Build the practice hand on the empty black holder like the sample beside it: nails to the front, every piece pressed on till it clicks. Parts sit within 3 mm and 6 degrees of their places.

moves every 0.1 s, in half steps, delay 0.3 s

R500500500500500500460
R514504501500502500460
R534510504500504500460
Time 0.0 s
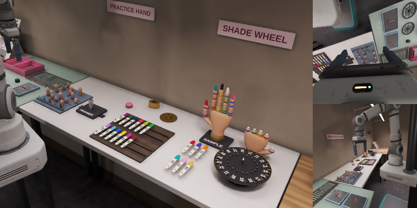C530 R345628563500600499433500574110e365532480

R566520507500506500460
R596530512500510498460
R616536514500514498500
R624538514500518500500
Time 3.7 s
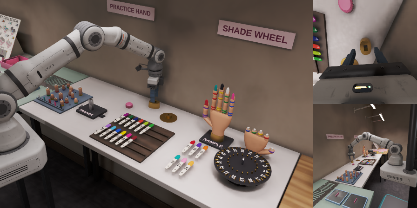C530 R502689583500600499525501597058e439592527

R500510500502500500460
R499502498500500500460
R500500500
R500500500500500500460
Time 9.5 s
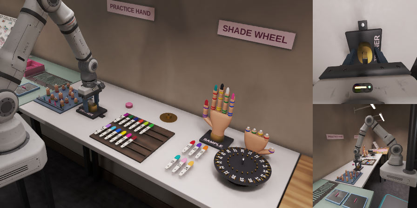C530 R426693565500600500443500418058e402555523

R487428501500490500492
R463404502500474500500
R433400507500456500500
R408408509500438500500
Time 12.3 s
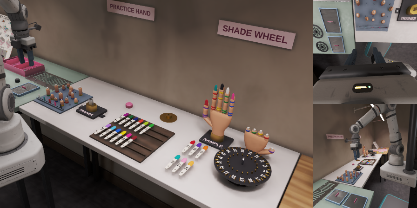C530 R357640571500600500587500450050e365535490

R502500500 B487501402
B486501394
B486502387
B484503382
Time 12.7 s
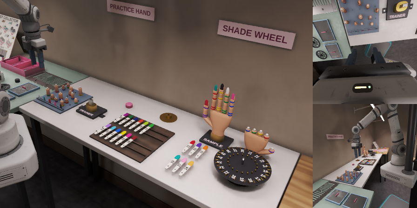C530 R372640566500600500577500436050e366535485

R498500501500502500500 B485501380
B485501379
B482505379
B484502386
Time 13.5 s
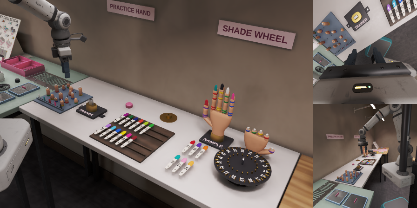C530 R411639540500600500538500407050e368535472

B492500421
R499500504 B491502428
B494499441
R501498494 B495499450
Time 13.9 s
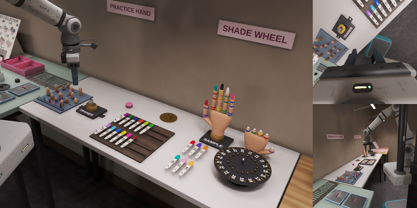C530 R422640526500600500519500402050e367535467

R500500500500498500500 B497500462
hold
B502499484
R500500498 B506499489
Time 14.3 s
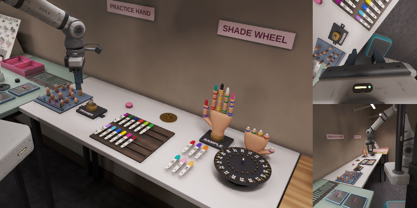C530 R426640519500600500510500400050e366535465

R497500503 B510499491
B515499492
B519500494
B524500495
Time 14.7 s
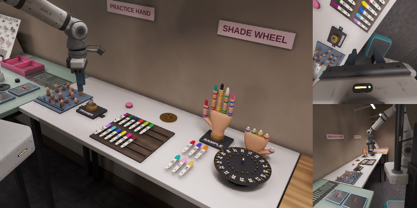C530 R430640515500600500507500400050e369535463

B528500495
B532500495
B535500495
B539500493
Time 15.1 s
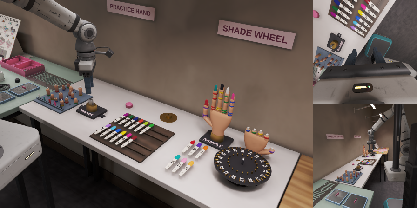C530 R441640509500600500505500400050e378535458

B542500491
B545500490
B548500488
B551500486
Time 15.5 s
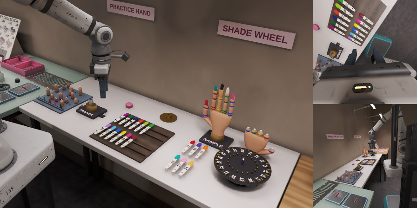C530 R458640501500600500503500400050e394535452

B553500485
B554500484
B556500484
B557499483
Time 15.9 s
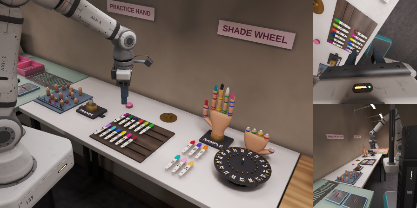C530 R480640490500600500500500400050e414535443

B558499483
B558499483
B558499483
B557499483
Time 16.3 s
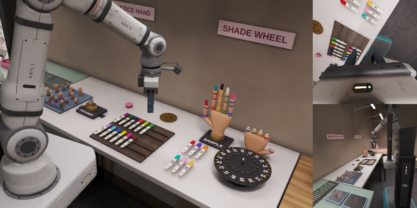C530 R504640476500600500496500400050e437535431

B557498484
B556498484
B554498486
B552498488
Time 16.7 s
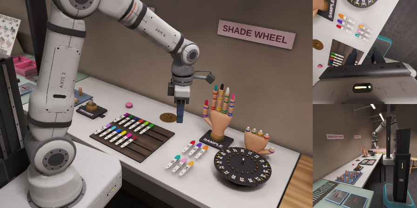C530 R529640461500600500492500400050e460535419

B550498489
R500500500 B548498491
B545498493
B542498494
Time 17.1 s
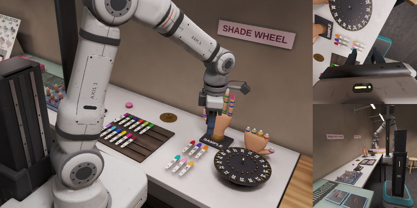C530 R551640445500600500487500401050e480535406

B539498496
B535498497
B531498498
B527498499
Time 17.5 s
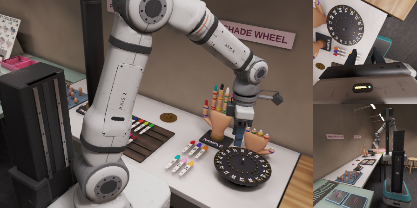C530 R568640432500600500484500401050e496535396

B523498501
B519498501
B515498500
B510498500
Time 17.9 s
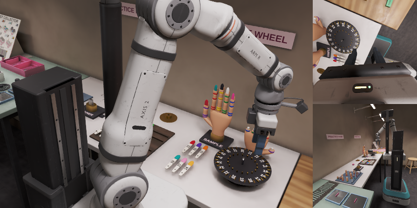C530 R579640424500600500482500402050e506535389

B505498500
hold
hold
hold
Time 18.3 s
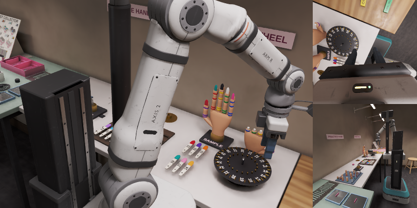C530 R583640422500600500482500402050e510535386

R504504517500502500500 B500500500
R512510538500504500500
R522518567500510500500
R528524591500516500500
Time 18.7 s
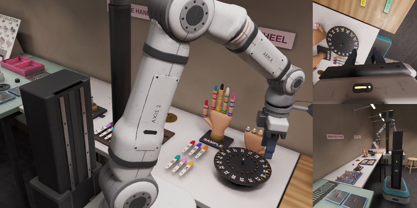C530 R583640423500600500482500402050e511535387

R533530608502522500500
R536532613502528499500
R536532613500530498500
R535532615500530500500
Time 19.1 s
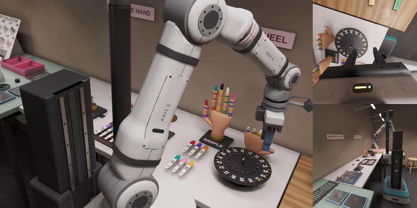C530 R589645441500600500471500404050e521540397

R535532615502530500500
R536532613502528499500
R533532608502524499500
R530532601502520500500
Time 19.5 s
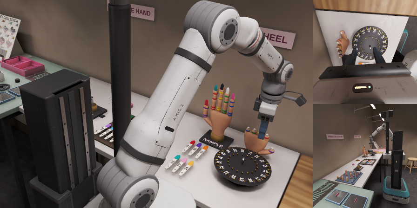C530 R596652465500600499451499413050e533550413

R524528575502514500500
R515520549500508498500
R507510522
hold
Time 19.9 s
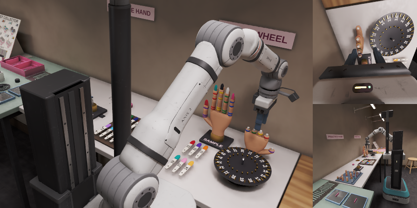C530 R602659486499600500438499421050e541564426

R500500498502500500500
hold
hold
hold
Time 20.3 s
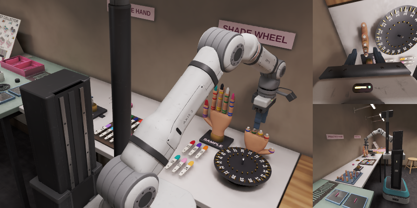C530 R603660489500600500437500422050e542566428

hold
R498528501
R498556501
R498568501
R500560500
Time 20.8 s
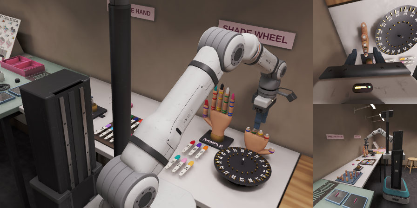C530 R603660489500600500437500422050e542567429

R498544500
R500526500500500500460
R500510500500500500460
R500502500500500500460
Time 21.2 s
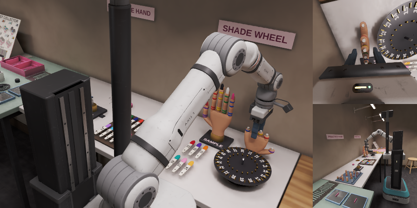C530 R602674489500600500437500422050e545571431

R500498500500500500460
R500498500500500500467
hold
R500494500
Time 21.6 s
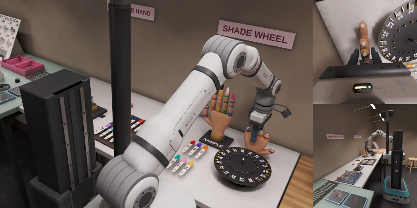C530 R602676489500600500437500422029e545572432

R500468500
R500436500
R497402495500506500500
R495384487500514500500
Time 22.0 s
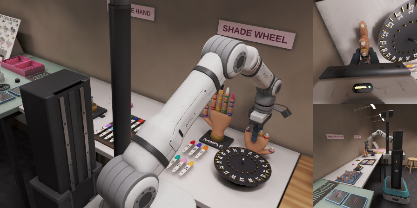C530 R602675489500600500437500422027e544571431

R488388456500534500500
R479406423500556500500
R470428399500574500500
R466444388500586500500
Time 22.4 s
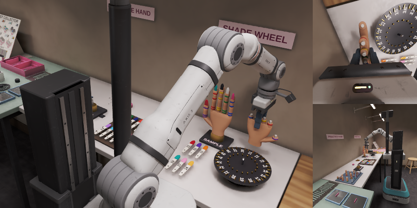C530 R602654487500600500431500428027e538561424

R467458384500592502500
R467468386500596502500
R468476390500596500500
R469478394500596500500
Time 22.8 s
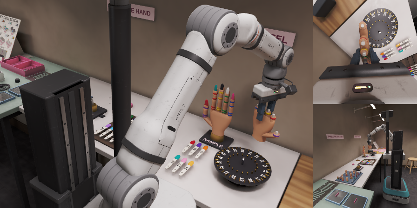C530 R596640465501600501403501476027e527546407

R471482395500596502500
R470484397500598502500
R470486399500598502500
R470488399500596500500
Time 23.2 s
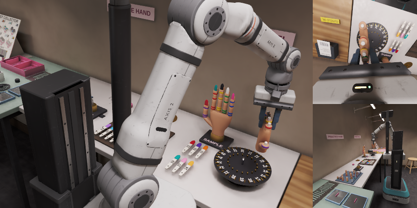C530 R589634442501600501411500545027e516537393

R470490397500596500500
R469490394500596502500
R468490390500596502500
R469492386498596500500
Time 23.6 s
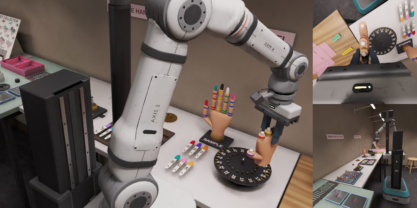C530 R583632420501600501463499593027e505533383

R466492379498594500500
R463492375500590502500
R465494375500580502500
R467496384498566500500
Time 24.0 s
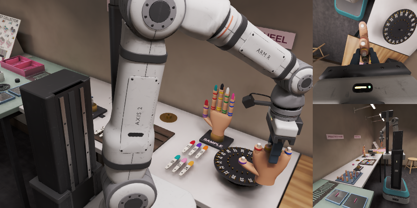C530 R577630396501600501533499594027e492531376

R474498410498544500500
R481498438498526501500
R493500468498512501500
hold
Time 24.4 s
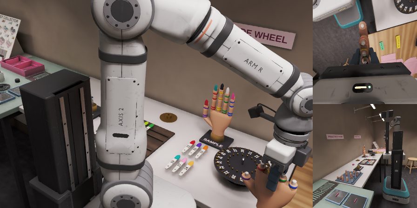C530 R569629371501600501578499563027e484531376

hold
hold
B499500500
R500498500 B496500502
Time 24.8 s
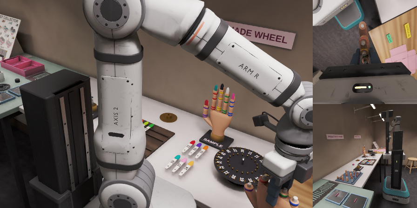C530 R568629365500600500582500557027e484531376

B492500505
B487500509
B483500513
B479500516
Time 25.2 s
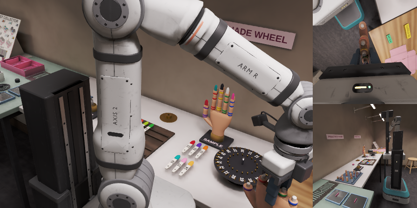C530 R567629366500600500582500557027e482531377

B475500520
B470500523
B467500526
B463500529
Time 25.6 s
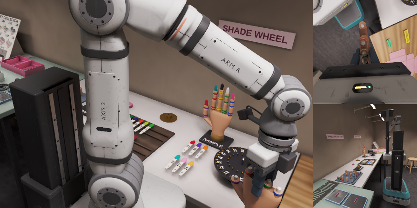C530 R559629374500600500581500559027e475531381

B460499533
B456499537
B453499538
R500500502 B450498540
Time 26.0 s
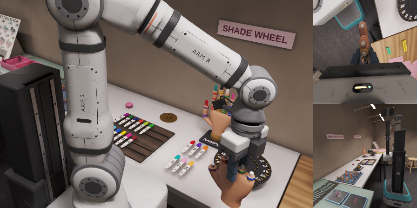C530 R546629386500600500577500563027e462531390

B448498544
B446497545
B444497546
B443496546
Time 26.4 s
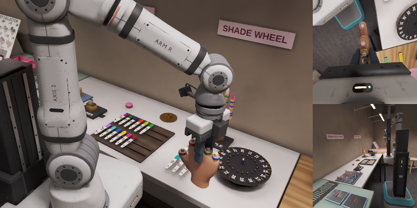C530 R528629403500600500572500569027e443531399

B442496547
B441495546
B441495545
B441495544
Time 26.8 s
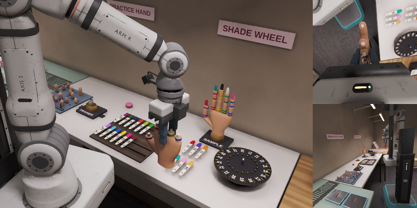C530 R504629421500600500565500576027e420531409

B441495541
B441494539
B442494536
B443495533
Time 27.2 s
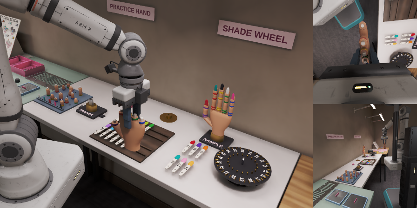C530 R478629439500600500556500583027e396531417

B445495529
R500498498 B447495527
B449495525
B451495522
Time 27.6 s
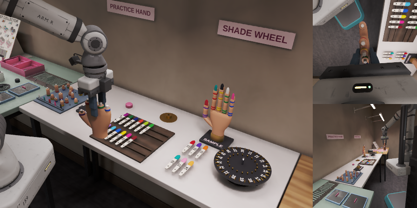C530 R451629453500600500546500589027e372531422

B454495520
B456495519
B459495517
R500500498 B462495514
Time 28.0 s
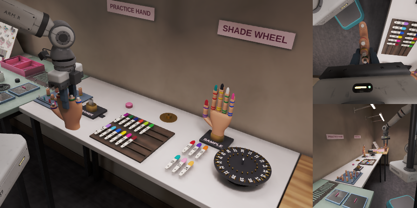C530 R424628463500600500537500593027e351531425

B467495511
B470495507
B474495504
B478496501
